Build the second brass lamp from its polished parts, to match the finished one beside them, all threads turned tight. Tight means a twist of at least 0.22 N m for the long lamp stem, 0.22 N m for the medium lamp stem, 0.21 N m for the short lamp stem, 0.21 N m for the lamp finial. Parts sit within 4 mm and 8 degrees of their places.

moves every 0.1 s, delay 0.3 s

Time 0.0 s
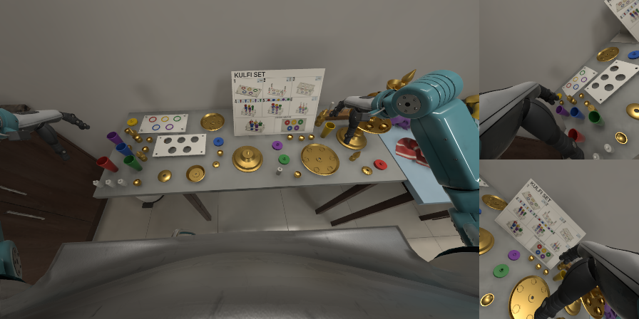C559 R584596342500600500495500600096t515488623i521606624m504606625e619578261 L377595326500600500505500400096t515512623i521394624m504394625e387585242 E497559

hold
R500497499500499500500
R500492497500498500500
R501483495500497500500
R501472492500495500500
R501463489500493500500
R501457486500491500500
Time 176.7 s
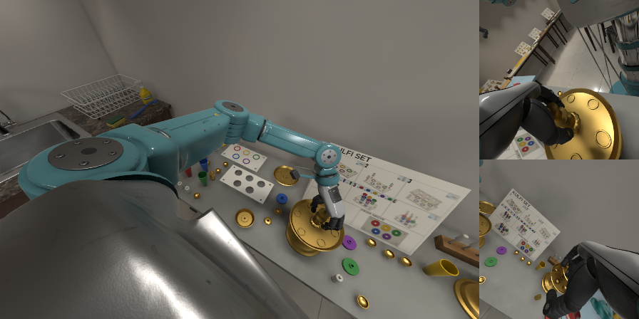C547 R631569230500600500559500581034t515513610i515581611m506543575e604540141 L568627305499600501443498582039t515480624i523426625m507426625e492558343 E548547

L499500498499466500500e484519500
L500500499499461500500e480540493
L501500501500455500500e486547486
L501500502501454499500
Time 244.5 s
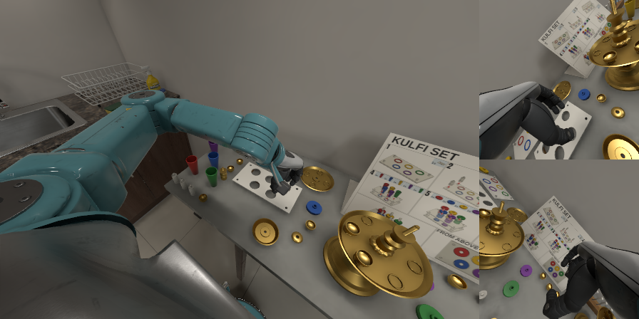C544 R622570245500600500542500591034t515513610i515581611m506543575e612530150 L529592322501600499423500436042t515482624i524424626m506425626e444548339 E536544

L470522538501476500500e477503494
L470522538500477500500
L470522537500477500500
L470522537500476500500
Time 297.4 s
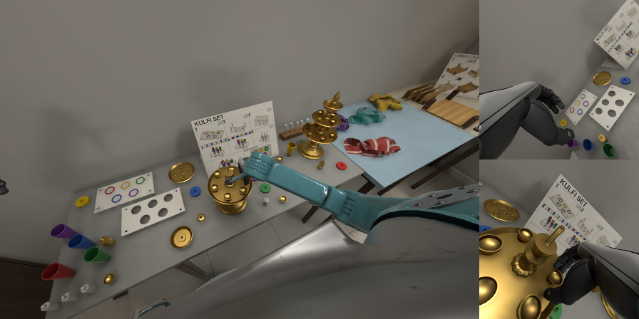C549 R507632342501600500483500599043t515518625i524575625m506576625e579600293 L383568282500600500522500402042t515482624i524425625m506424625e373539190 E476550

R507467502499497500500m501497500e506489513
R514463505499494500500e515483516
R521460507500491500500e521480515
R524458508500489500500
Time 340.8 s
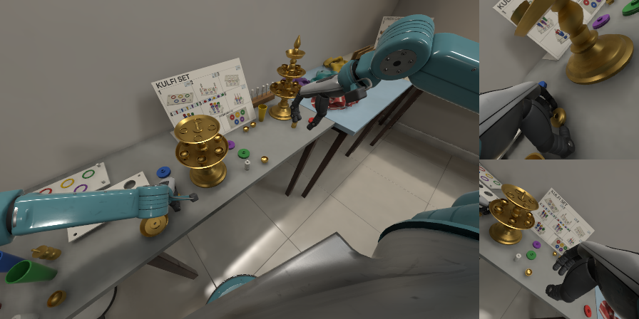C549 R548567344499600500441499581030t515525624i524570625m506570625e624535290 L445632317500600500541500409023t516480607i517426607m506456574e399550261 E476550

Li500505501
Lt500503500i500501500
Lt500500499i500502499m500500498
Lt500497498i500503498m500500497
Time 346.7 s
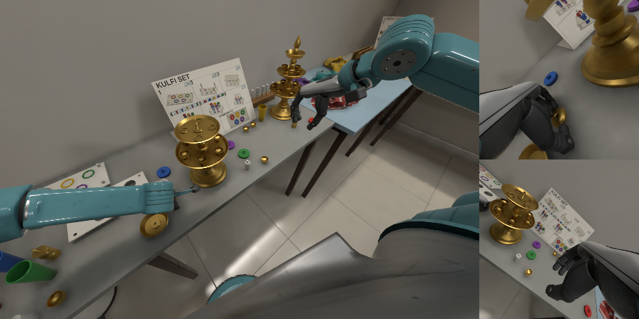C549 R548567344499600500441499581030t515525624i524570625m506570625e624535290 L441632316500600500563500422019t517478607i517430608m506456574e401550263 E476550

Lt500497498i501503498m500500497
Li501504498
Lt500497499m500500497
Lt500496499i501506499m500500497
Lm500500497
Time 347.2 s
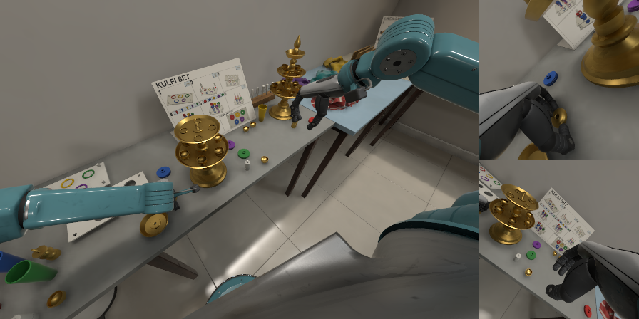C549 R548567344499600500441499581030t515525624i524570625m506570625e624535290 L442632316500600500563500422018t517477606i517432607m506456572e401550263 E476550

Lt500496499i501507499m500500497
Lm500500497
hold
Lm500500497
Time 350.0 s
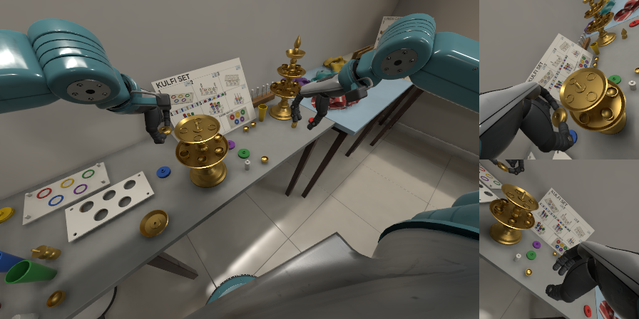C549 R548567344499600500441499581030t515525624i524570625m506570625e624535290 L458564333500600500504500400017t517476607i518432608m506455563e402513261 E476550

L519507521500505500500
L512506513500503500500
L506503506501502500500
hold
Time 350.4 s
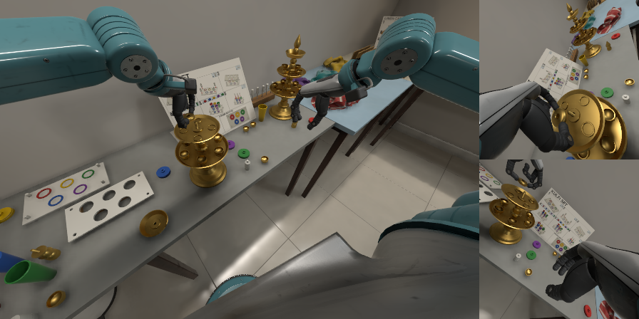C550 R548567344499600500441499581030t515525624i524570625m506570625e624535290 L469566345500600499491499400017t517476607i518432608m506455563e414516269 E476550

hold
hold
hold
L499503500
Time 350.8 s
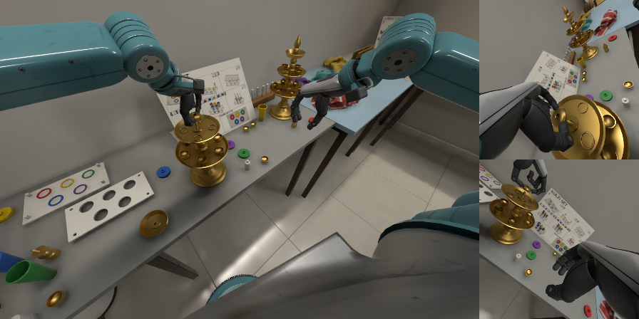C549 R548567344499600500441499581030t515525624i524570625m506570625e624535290 L470567346500600500489500401017t517476607i518432608m506455563e415517270 E476550

L498505500
L499506500
L500506500
L500506500
L500505500
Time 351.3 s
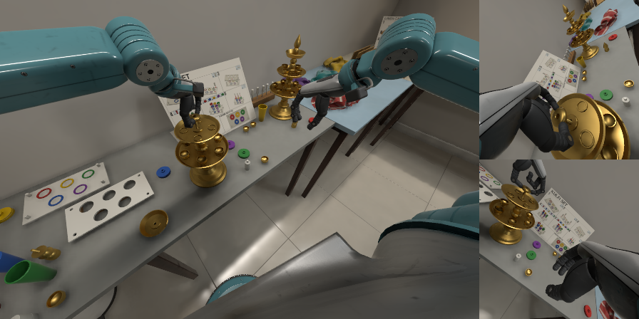C549 R548567344499600500441499581030t515525624i524570625m506570625e624535290 L470568346500600500489500401017t517476607i518432608m506455563e415518270 E476550

hold
hold
hold
L500504500t500497499i501507496
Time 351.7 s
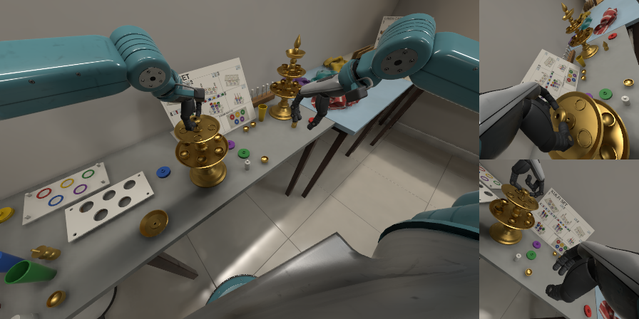C549 R548567344499600500441499581030t515525624i524570625m506570625e624535290 L470570346500600500489500401017t517476607i518432608m506455563e415519271 E476550

L500507500
L500509500
L500509500
L500508500
L500506500
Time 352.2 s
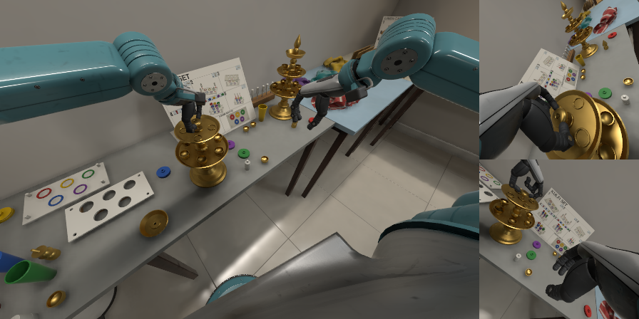C549 R548567344499600500441499581030t515525624i524570625m506570625e624535290 L470573346500600500489500401017t518476607i518433607m506455563e414520271 E476550

hold
hold
E501500
E516499
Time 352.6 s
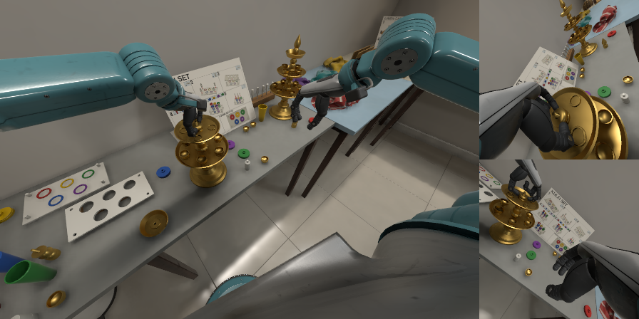C549 R548567344499600500441499581030t515525624i524570625m506570625e624535290 L470575346500600500489500401017t518476607i518433607m506455563e414522271 E476550

E543498
E577496
E608493
E630492
E641491
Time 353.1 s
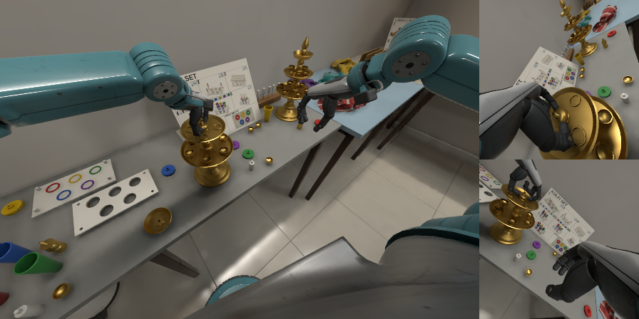C549 R564567336499600500454499589030t515525624i524570625m506570625e632536270 L488575350500600500474500403017t518476607i518433607m506455563e422522284 E484549

E639491
E624492
E598494
E563496
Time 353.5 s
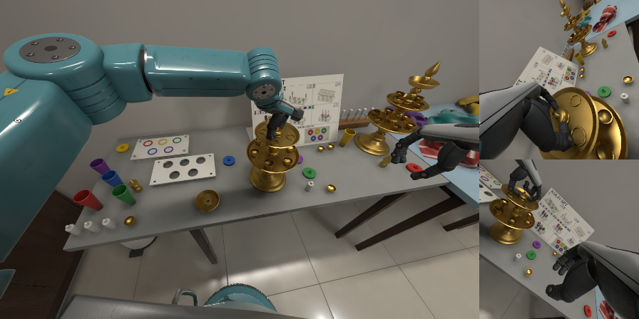C547 R608568291500600501504499600030t515525624i524570625m506570625e635536201 L548576341500600500430500428017t518476607i518433607m506455563e458522316 E514547

hold
hold
hold
hold
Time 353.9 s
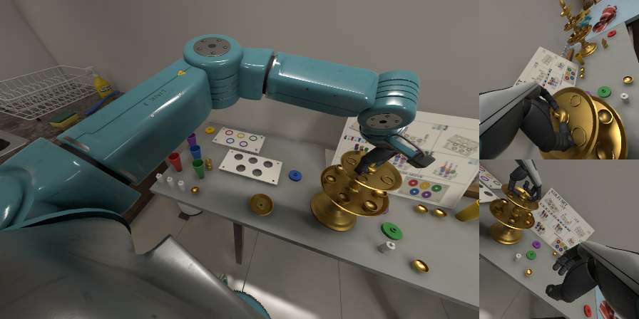C546 R623568244500600501543499590030t515525624i524570625m506570625e612537150 L589577313500600500407500462017t518476607i518433607m506455563e496523326 E537546

Li501506498
hold
hold
Lt500499499i500503499
Lt500501500i500500499
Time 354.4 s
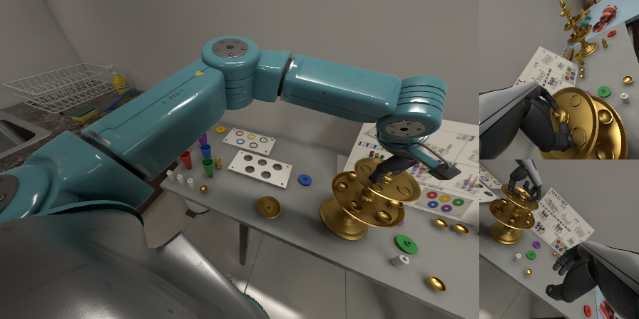C546 R624568241500600501546499589030t515525624i524570625m506570625e610537148 L591577311500600500406500465017t518476607i518433607m506455563e498523326 E539546

Li500499500
Lt500502500i500499500
Lt500503500i500498500
Lt499505501i499496500
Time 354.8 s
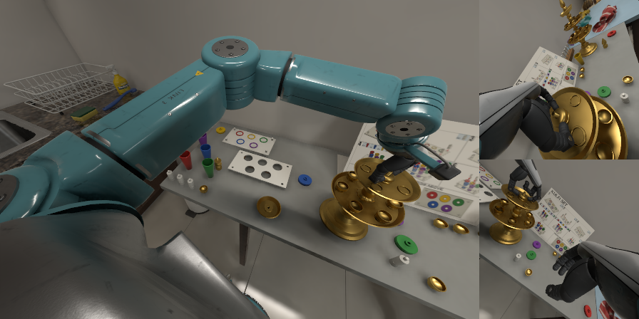C546 R624568241500600501546499589030t515525624i524570625m506570625e610537147 L591577311500600500406500465020t518477607i517431607m506455563e498523326 E539546

Lt498507500i499492500m500501505
Lt499504500m500501506
Lm500500506
Li500499500m500500506
L500497500m500500505
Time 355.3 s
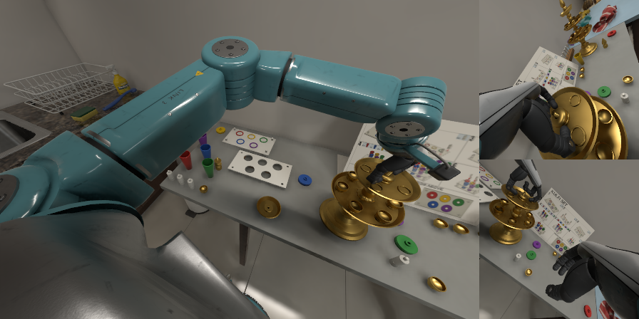C546 R624568240500600501546499589030t515525624i524570625m506570625e610537148 L591577311500600500406500465029t516484607i516423607m506456568e498523327 E539546

L500492500
L500484500m500500502e498489498
L500477500
L500473500
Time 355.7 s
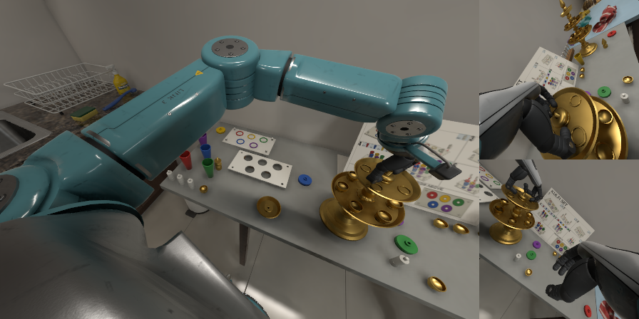C546 R624568240500600501546499589030t515525624i524570625m506570625e610537147 L591575311500600500406500465030t516484607i516422607m506456573e498522326 E539546

L500473500
L500477500
L500484500
L500491500
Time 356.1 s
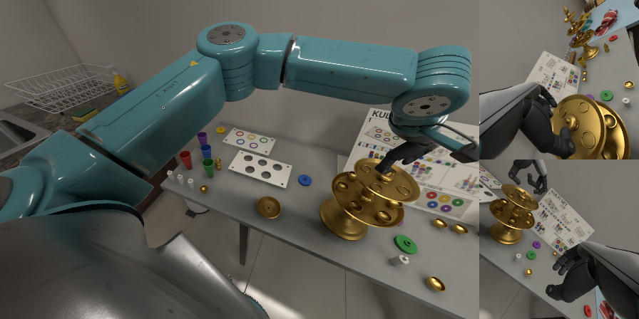C546 R624569241500600501546499589030t515525624i524570625m506570625e610537147 L591564311500600500406500465030t516484607i516422607m506456574e498517325 E539546

hold
hold
hold
Lt500500502i500499504m500500502
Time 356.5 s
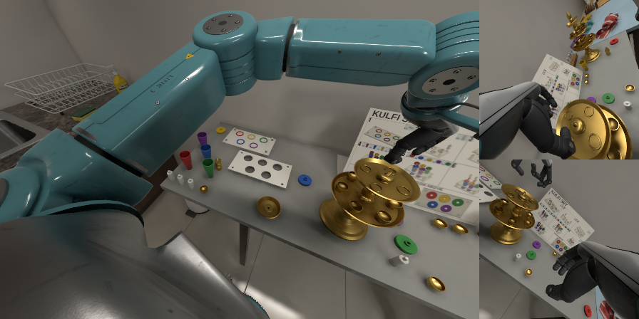C546 R624568241500600501546499589030t515525624i524570625m506570625e610537148 L591560311500600500406500465030t516484607i516422607m506456574e498515325 E539546

Lt501505510i500491512m499498516
Lt503515515i503481516m498485536
Lt499523513i504477511m499453546
Lt498521506i506484504m501442532
Lt500512501i505493500m502459512
Lt499505499i504498500m502478501
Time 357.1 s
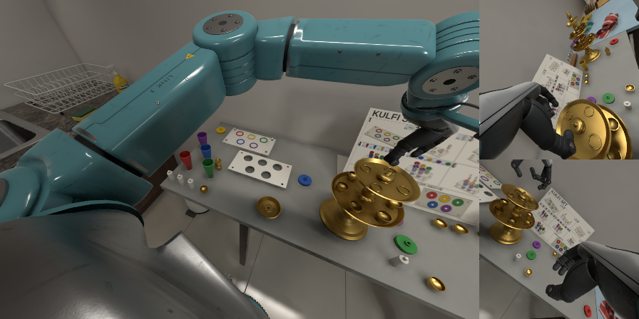C546 R624568241500600501546499589030t515525624i524570625m506570625e610537148 L591560311500600500406500465052t518494620i517406623m505449603e498515325 E539546

Lt499503499i502499500
hold
Lt499493501i500506501m500502499
L495500502t499487501i500512501m500509499
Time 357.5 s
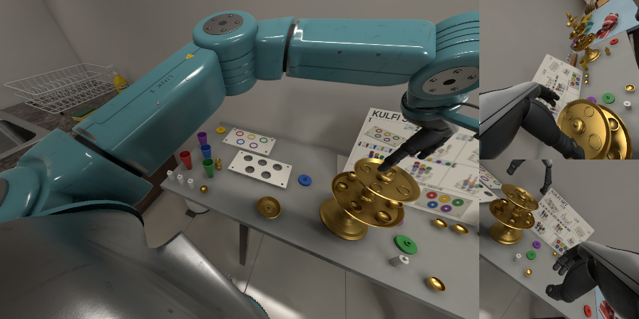C546 R624568241500600501546499589030t515525624i524570625m506570625e610537148 L591561311500600500406500465096t516511623i524394624m507395626e498515325 E539546

L489500506500501500500t500484501i500514501m500512500
L478500512500502500500t500486500i500512500m500513500e476497514
L467500517500503500500t500487500i500512500m500513500
L459502520500504500500t500487500i500511500m500512500
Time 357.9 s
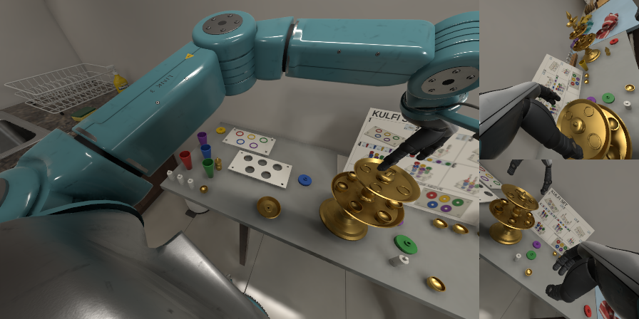C546 R624569241500600501546499589030t515525624i524570625m506570625e610537148 L588560312500600500406500465080t515500624i524406625m507402625e495515326 E539546

L455503522500504500500t500494500i500511500m500512500
L454506523499504501500t500496500i500505500m500506500
L454509523499505501500t500497500i500504500m500505500e452509515
L455513523500505501500t500501500i500501500m500501500e451511512
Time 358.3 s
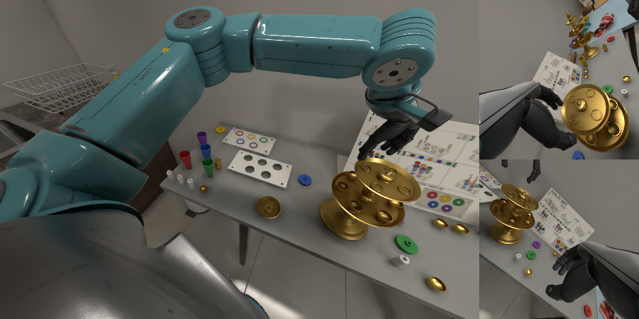C546 R624568240500600501546499589030t515525624i524570625m506570625e610537147 L572561320501600501405501470051t515485624i524421626m507418625e478516335 E539546

L455515523500504501500t500497500i500503500m500502500e451511509
L456518522500504501500t500501500i500501500m500500501
L457519522499504500500t500496500i500502500m500502500
L457521521499504500500t500499500i500499500
